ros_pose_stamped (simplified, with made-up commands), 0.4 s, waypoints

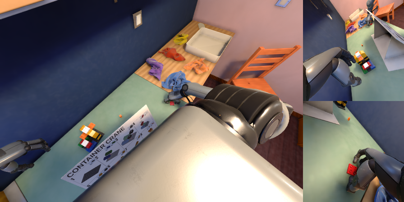R 311 -439 0, 2 0 -100, 79 61 2, 27, tips 17 17 108, 27 76 109, 6 44 75, -13 40 67. L 424 276 250, -2 -2 -100, -38 92 -1, 50, tips 17 -13 124, 27 -80 124, 6 -80 125, -13 -40 67. Base. Camera 101 -45 737, 38 -34 -86, -66 -75 0
right_pose: {position: {x: 0.3106, y: -0.4386, z: 0.0003}, orientation: {x: 0.441, y: 0.898, z: 0.004, w: 0.009}}
right_gripper: {position: 0.0266}
right_thumb: {thumb_x: 0.0174, thumb_y: 0.0167, thumb_z: 0.1078}
right_index: {index_x: 0.0266, index_y: 0.0759, index_z: 0.1090}
right_middle: {middle_x: 0.0056, middle_y: 0.0437, middle_z: 0.0750}
right_ring: {ring_x: -0.0131, ring_y: 0.0402, ring_z: 0.0667}
left_pose: {position: {x: 0.4243, y: 0.2759, z: 0.2496}, orientation: {x: 0.194, y: -0.981, z: 0.007, w: 0.013}}
left_gripper: {position: 0.0504}
left_thumb: {thumb_x: 0.0168, thumb_y: -0.0129, thumb_z: 0.1238}
left_index: {index_x: 0.0265, index_y: -0.0797, index_z: 0.1244}
left_middle: {middle_x: 0.0056, middle_y: -0.0799, middle_z: 0.1246}
left_ring: {ring_x: -0.0131, ring_y: -0.0404, ring_z: 0.0666}
base: {forward: 0.0000, left: 0.0000, turn_left: 0.000}

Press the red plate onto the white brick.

right_pose: {position: {x: 0.3099, y: -0.4389, z: -0.0018}, orientation: {x: 0.440, y: 0.898, z: 0.003, w: 0.008}}
right_gripper: {position: 0.0216}
right_thumb: {thumb_x: 0.0174, thumb_y: 0.0208, thumb_z: 0.1074}
right_index: {index_x: 0.0266, index_y: 0.0719, index_z: 0.1088}
right_middle: {middle_x: 0.0056, middle_y: 0.0437, middle_z: 0.0743}
right_ring: {ring_x: -0.0134, ring_y: 0.0410, ring_z: 0.0659}
left_pose: {position: {x: 0.4242, y: 0.2757, z: 0.2497}, orientation: {x: 0.193, y: -0.981, z: 0.006, w: 0.016}}
left_gripper: {position: 0.0505}
left_thumb: {thumb_x: 0.0166, thumb_y: -0.0128, thumb_z: 0.1230}
left_index: {index_x: 0.0266, index_y: -0.0799, index_z: 0.1244}
left_middle: {middle_x: 0.0056, middle_y: -0.0799, middle_z: 0.1249}
left_ring: {ring_x: -0.0132, ring_y: -0.0404, ring_z: 0.0662}
